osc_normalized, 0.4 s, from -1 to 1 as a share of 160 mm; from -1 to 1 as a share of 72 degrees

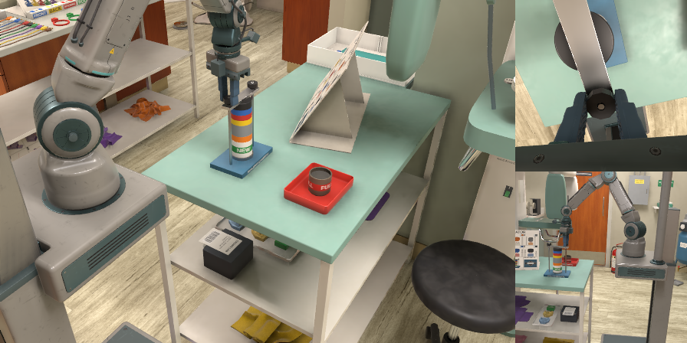R 512 -45 223, 0 0 -100, -17 -99 0, 28. Base. Camera -455 -750 820, 69 44 -57, 54 -84 0

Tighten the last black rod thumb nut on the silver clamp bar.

[-0.003, -0.001, -0.001, 0.001, -0.008, -0.689, 0.68, 0.000, 0.000, 0.000]
